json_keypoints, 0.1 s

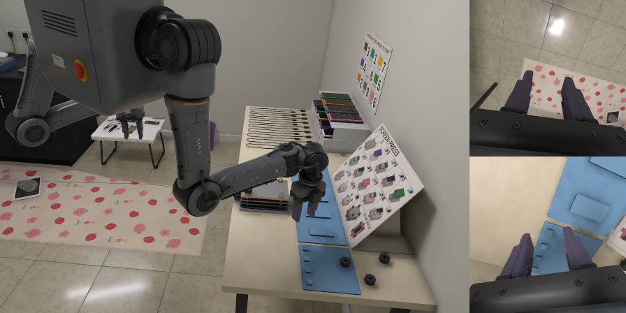R 355 -408 118, 0 0 -100, 91 -42 0, 46. L 244 292 188, 1 -1 -100, -65 76 -2, 44. Base. Camera -447 -761 828, 67 53 -52, 64 -77 3
{"right": {"points": [354.8, -408.3, 237.5, 324.7, -393.8, 117.6, 384.6, -421.5, 117.4]}, "left": {"points": [242.8, 293.3, 307.6, 223.6, 315.9, 187.1, 265.2, 267.6, 188.2]}, "base": [0.0, 0.0, 0.000]}

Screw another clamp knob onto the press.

{"right": {"points": [356.8, -463.8, 234.7, 323.3, -463.6, 114.9, 389.3, -465.6, 114.6]}}
